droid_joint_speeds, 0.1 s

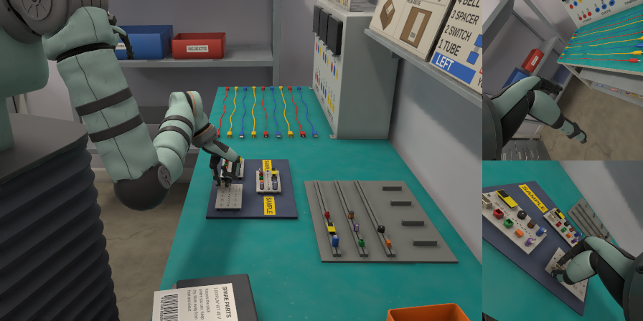R joints -3 21 -10 114 33 -126 125, 331 -347 32, -7 9 -99, 31 -94 -10, 3, tips 13 27 104, 14 47 105, 5 37 59. L joints 49 12 -21 96 53 -123 78, 554 83 255, 0 0 -100, -100 0 0, 81, tips 13 10 103, 18 -89 104, 3 -89 105. Torso joints 308. Base. Camera -493 -743 511, 84 35 -42, 38 -92 -2

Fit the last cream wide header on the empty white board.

[0.00, 0.00, 0.00, 0.00, 0.00, 0.00, 0.00, 0.97, 0.000, -0.015, 0.000, 0.000, 0.011, 0.001, 0.000, 0.000, 0.000, 0.00, 0.00, 0.00, 0.00, 0.00, 0.00, 0.00, 0.00, 0.000, 0.000, 0.000, 0.000, 0.000, 0.000, 0.000, 0.000, 0.000, 0.000, 0.000, 0.000, 0.00]
